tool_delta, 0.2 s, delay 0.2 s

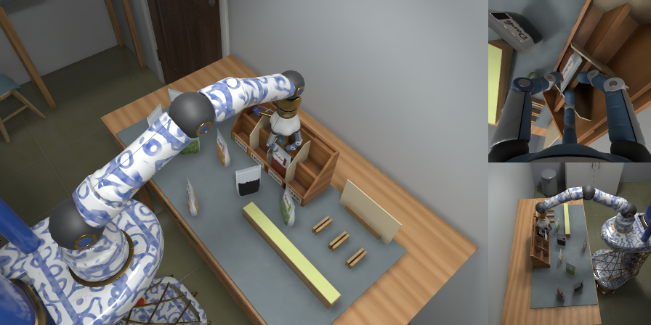R 116 905 770, -2 100 2, 80 0 60, 30, tips 0 -23 147, 20 11 146, -19 11 146. Base. Camera 1078, 0 79 61, 100 0 0

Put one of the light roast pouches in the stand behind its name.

R516431491500500512501i501500500m500500500 B500500500
